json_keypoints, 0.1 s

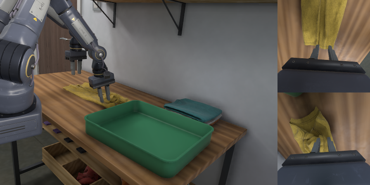R 476 -80 34, 20 -3 -98, -97 13 -20, 24. L 470 205 102, 1 0 -100, -98 -19 0, 30. Base. Camera -84 -913 392, 65 70 -30, 75 -66 8
{"right": {"points": [452.0, -76.2, 151.1, 497.4, -83.0, 38.1, 455.1, -77.3, 29.2]}, "left": {"points": [469.1, 205.2, 222.2, 445.0, 199.9, 102.0, 494.4, 209.4, 102.3]}, "base": [0.0, 0.0, 0.000]}

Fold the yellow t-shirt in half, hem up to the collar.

{"right": {"points": [457.3, -77.1, 153.7, 490.3, -82.1, 36.4, 447.3, -76.2, 32.2]}, "left": {"points": [469.1, 205.0, 222.2, 445.0, 199.7, 102.1, 494.4, 209.2, 102.3]}, "base": [-0.1, 0.0, 0.000]}
